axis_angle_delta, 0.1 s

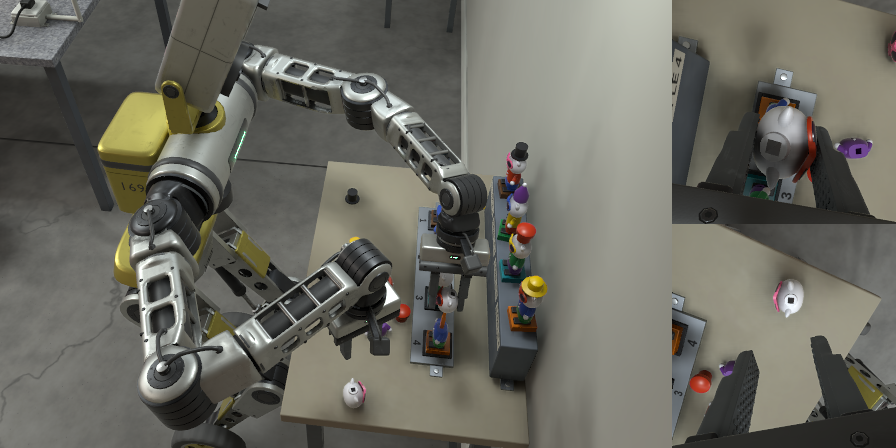R 379 -300 182, 0 0 -100, -78 -62 0, 40. L 515 -174 153, 1 -34 -94, -100 -4 0, 37. Base. Camera 432 -844 1110, -11 64 -76, 99 17 0

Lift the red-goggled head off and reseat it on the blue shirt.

right position: 0.0 0.0 0.0
left position: 0.0 0.0 -0.1; rotation: 0.00 -1.00 0.00 1.5; gripper: 0.0
base: 0.0 0.0 0.0
